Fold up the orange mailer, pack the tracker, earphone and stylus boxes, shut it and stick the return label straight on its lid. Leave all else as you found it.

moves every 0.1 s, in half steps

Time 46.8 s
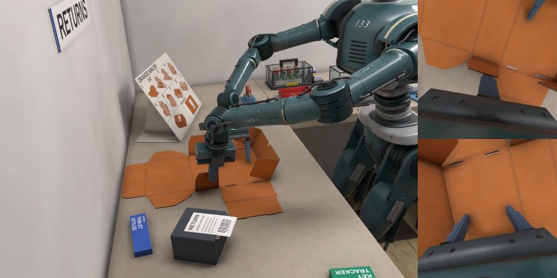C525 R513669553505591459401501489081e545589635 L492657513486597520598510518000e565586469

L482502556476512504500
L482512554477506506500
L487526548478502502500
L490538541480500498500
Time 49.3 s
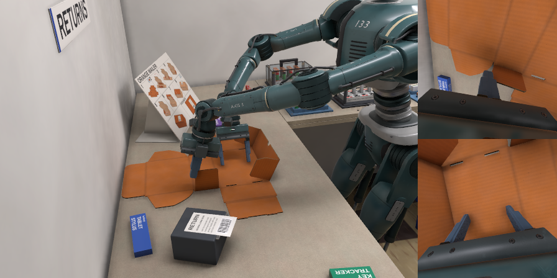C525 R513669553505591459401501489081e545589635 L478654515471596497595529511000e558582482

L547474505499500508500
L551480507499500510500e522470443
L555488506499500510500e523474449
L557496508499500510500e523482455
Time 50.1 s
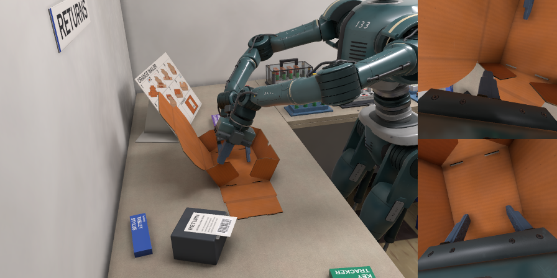C525 R513669553505591459401501489081e545589635 L500646517452587495587548510000e568573462

L553540505499500508500
R502526500 L545544503499500508500
R504492496 L526536501
R506458497 L506524499500500500500
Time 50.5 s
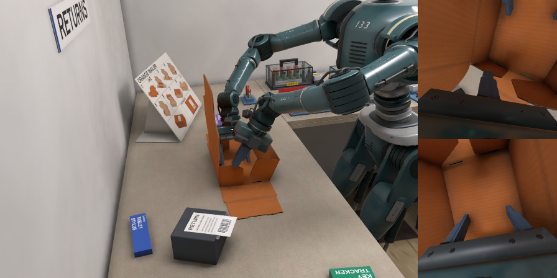C525 R514669553506591460401501488080e545589635 L509650518446584494583555510000e570577459

R509454525 L498518496
R517480565498500502500e513476569
R521502586496500500500e523484582
R520502580
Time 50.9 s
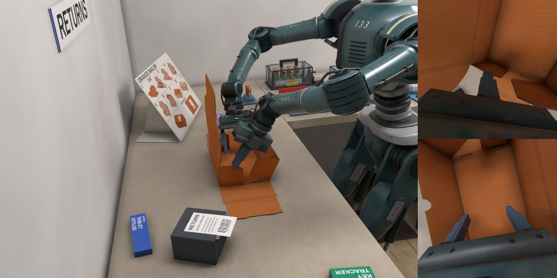C525 R517663564504591458401499488080e547583648 L509650518445583494583555510000e571577459

R513502549
hold
R498502500
hold
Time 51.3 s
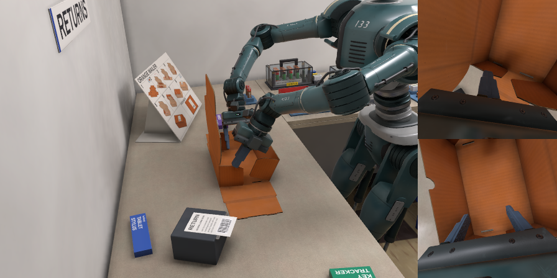C525 R519663571504591458401499488080e550582654 L509650518445583495583555510000e571577459

hold
R501516506500498500480
R501528512500496500500
R493526509
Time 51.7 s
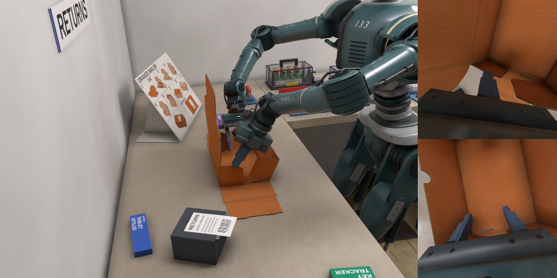C525 R519665572505591458401499487063e550584654 L509650518445583494583555510000e571577459

R482516502
R479516496
R479514496
R481514496
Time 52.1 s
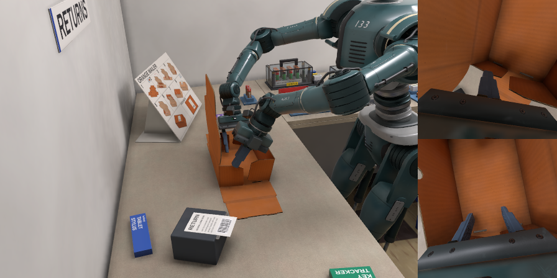C525 R515667572505591458401500486060e549586652 L509650518445583495583555510000e571577459

R482514498
R484514498
R484516498 L498512496500498496516
R488524497 L499484488502492496500
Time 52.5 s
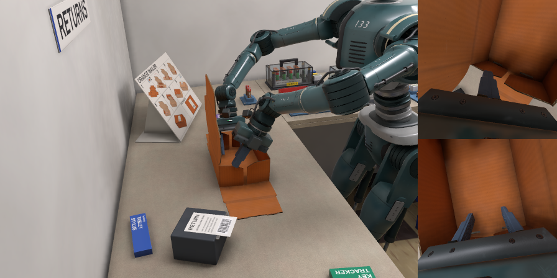C525 R511669571505591458401500486060e549588650 L509650518446584494583554511000e571577459

R492528497 L502456478503484494500
R498528498 L503456472509474493500
L504480465511468491500
L502498462511464489500e511490487
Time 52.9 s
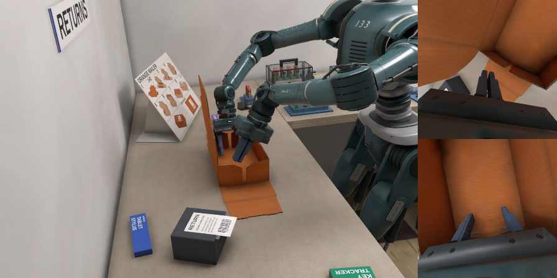C525 R511669571506591458401500486061e549588649 L511643512452587490582548530009e573573455

L502502462511464491500
L504504459511464491500
L506506459511466489500
L506508459511466489500
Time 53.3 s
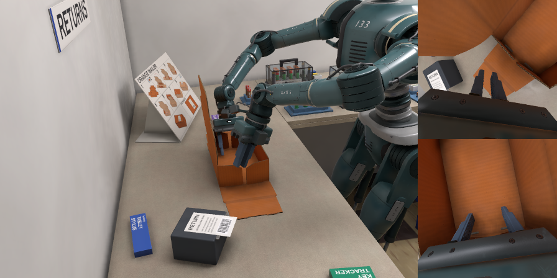C525 R511669571506591459401500486061e549588649 L513643503462591486574539555016e576573453

L506508457511464491500
L506510457511464491500
L505512455511464491500
L505512455513466489500
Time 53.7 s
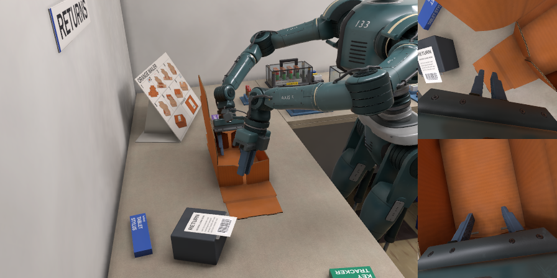C525 R511669571506591458401500486061e549588649 L515645494472595485559529576016e579574449

L505512453513466489500
L505514453511464491500
L505514453511464491500
L505516453511466491500e515498488
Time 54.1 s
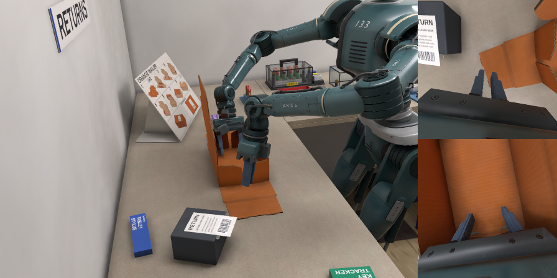C525 R511669571506591459401500486061e549588649 L516647484483598488538518591016e583575446

L505516453511466491500
L505518455511464491500
L506520459511464489500
L504524465511466489500
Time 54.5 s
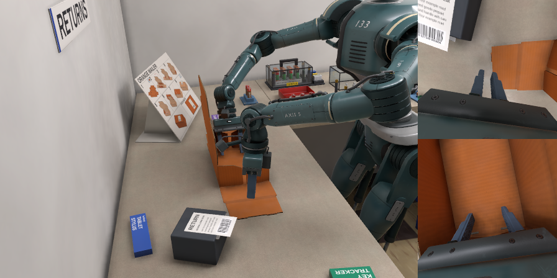C525 R511669571506591459401500486061e549588649 L518650475492599493514508599016e586576444

L503528472511466491500
L502534478511466491500
L500536484511468491500
L499526492507478493500
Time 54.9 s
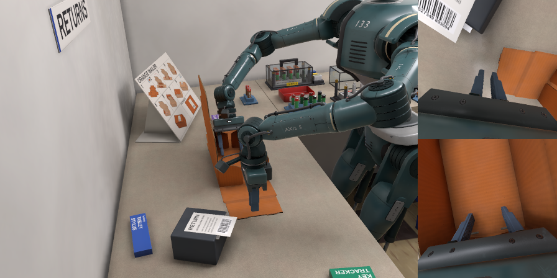C525 R511669571506591459401500486061e549588649 L519657471500600500490500600016e586579444

L496512498
hold
hold
hold
L502542504
